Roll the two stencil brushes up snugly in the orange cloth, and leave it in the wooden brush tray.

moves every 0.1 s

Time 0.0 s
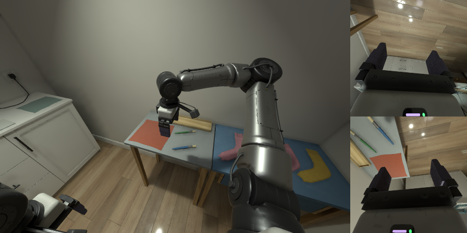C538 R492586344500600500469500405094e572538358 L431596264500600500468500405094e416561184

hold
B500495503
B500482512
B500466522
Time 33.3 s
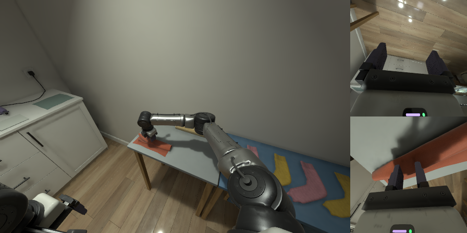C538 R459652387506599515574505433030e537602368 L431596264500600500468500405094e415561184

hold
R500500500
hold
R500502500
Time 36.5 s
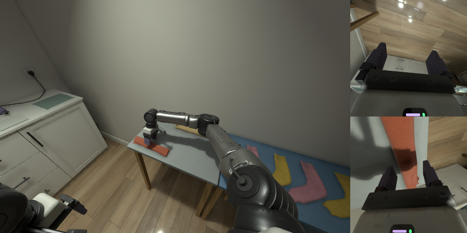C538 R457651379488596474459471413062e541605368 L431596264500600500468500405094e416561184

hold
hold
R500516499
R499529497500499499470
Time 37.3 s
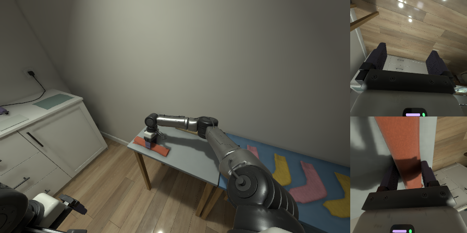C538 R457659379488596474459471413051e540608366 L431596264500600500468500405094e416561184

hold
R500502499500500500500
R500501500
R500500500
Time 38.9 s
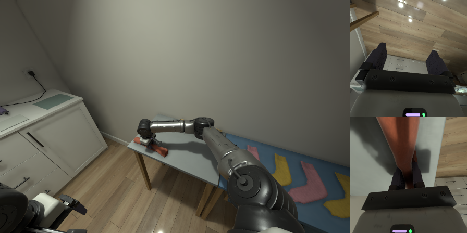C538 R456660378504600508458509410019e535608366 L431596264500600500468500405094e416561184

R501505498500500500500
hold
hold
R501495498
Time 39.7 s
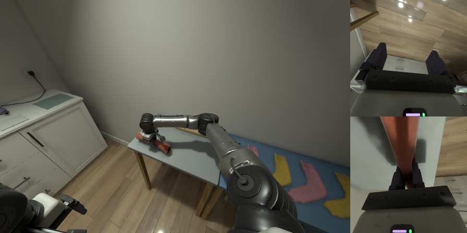C538 R462649380504600509458509410019e540603368 L431596264500600500468500405094e416561184

R552479521504499498500e546461508
R558485524505499497500
R559489525505500497500
R559493524505500497500
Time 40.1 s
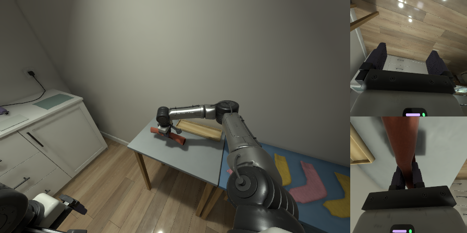C538 R487643390508598516459518411019e561586370 L431596264500600500468500405094e416561184

R559495524506500497500
R559497525506499498500
R560498525505499498500
R560500525505500497500
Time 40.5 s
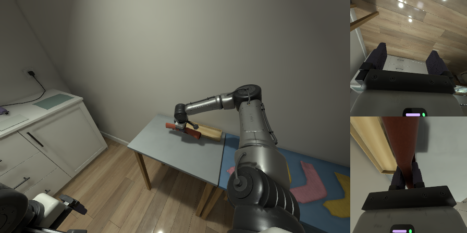C538 R513643401511596524461527412019e576565365 L431596264500600500468500405094e416561184

R558501524505500497500
R553503522506499498500
R545505519506499498500
R534508514505500497500
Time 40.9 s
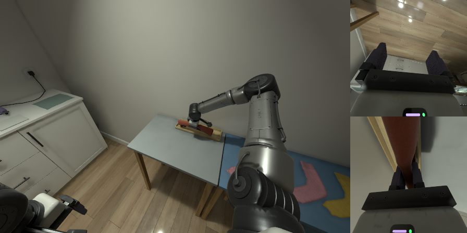C538 R534645410514594532463535414019e582552360 L431596264500600500468500405094e415561184

R524509510505500497500
R512506505
hold
R500499500
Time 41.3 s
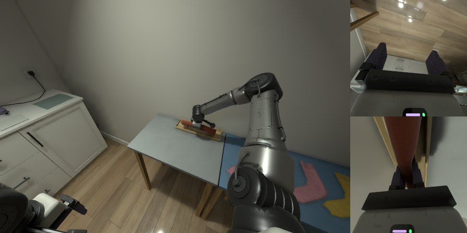C538 R539647411516592536463539416019e583551359 L431596264500600500468500405094e416561184

hold
R500500500
hold
hold
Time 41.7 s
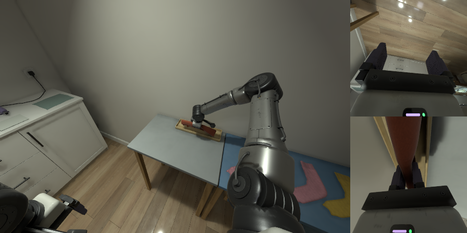C538 R539647411516592536463539416019e583551359 L431596264500600500468500405094e416561184

hold
hold
hold
hold
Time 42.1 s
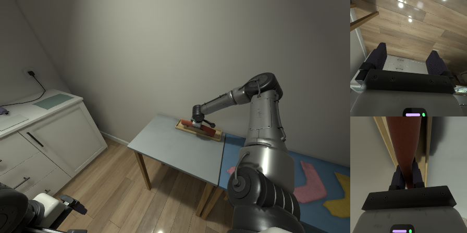C538 R539647411516592536463539416019e583551359 L431596264500600500468500405094e416561184

hold
hold
hold
hold
R501511503500501500500
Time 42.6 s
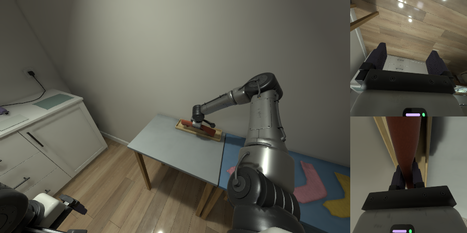C538 R539647411516592536463539416019e583551359 L431596264500600500468500405094e416561184

R503521507501502500500
R505523511
R507518514
R507513516
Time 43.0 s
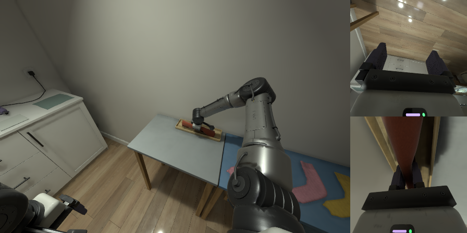C538 R541655416516592536462540416019e580557362 L431596264500600500468500405094e416561184

R507509515500500500510
R504504509500500500509
R501501503
hold
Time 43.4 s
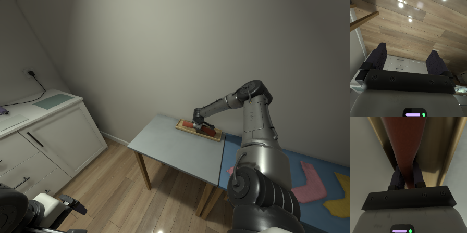C538 R543658420517592536462539416026e579559363 L431596264500600500468500405094e416561184

hold
R500500500
hold
hold
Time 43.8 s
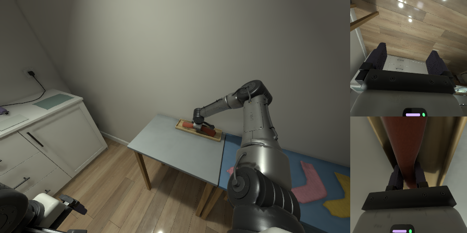C538 R543658420516592536462539416028e579559363 L431596264500600500468500405094e416561184

hold
hold
hold
hold
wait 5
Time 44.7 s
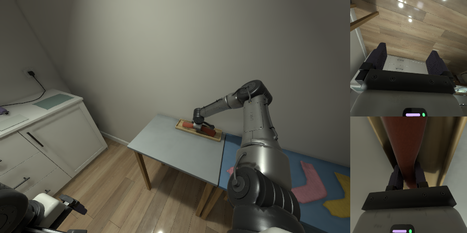C538 R543658420516592536462540416028e579559363 L431596264500600500468500405094e416561184

hold
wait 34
R500499499497500501510
R499498497494500503516
R497497495492500504500
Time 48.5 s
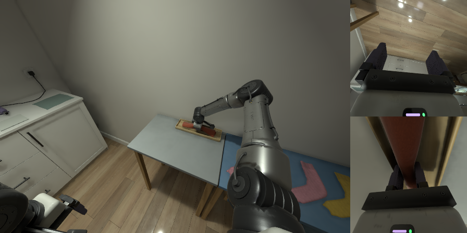C538 R542657419514594530461533414031e580559363 L431596264500600500468500405094e416561184

R497497493490500505500
R496494490488500506500
R494491487487500506500
R492490484488500505500
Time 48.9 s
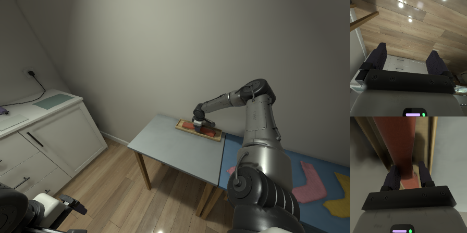C538 R540654414506599513459515410044e581558362 L431596264500600500468500405094e416561184

R491490481490500504506
R491485479494500503500
R491478479e510487492
R491472480499500500500
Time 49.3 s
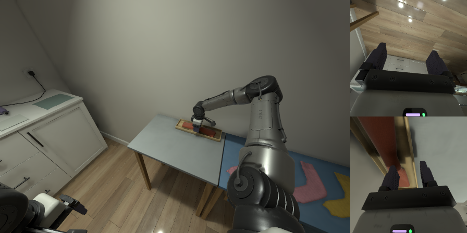C538 R536647405503600506459507409050e584554359 L431596264500600500468500405094e416561184

R491468481499500500500
R491465483498500501500
R492464484
R494468487
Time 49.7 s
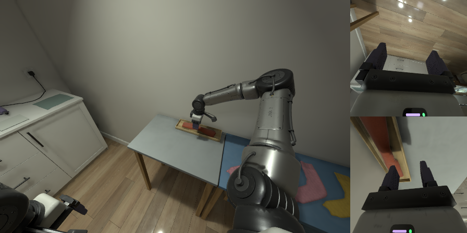C538 R533632398502600505459505409050e589546354 L431596264500600500468500405094e416561184

R496473490499500500500
R497484494
hold
hold
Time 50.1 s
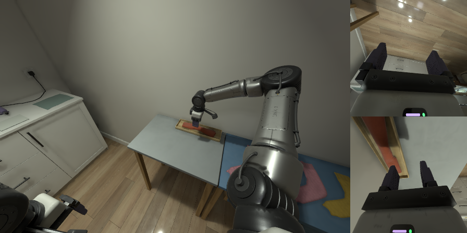C538 R532626396502600504459504409050e590543352 L431596264500600500468500405094e416561184

hold
hold
hold
hold
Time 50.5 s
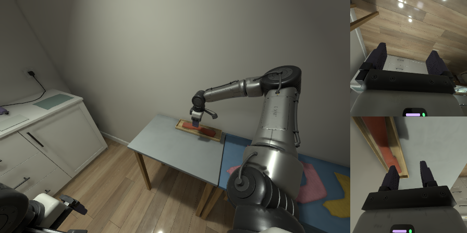C538 R532626396502600504459504409050e590543352 L431596264500600500468500405094e416561184

hold
hold
hold
hold
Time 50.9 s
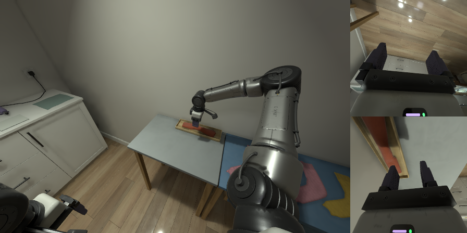C538 R532626396502600504459504409050e590543352 L431596264500600500468500405094e416561184

done
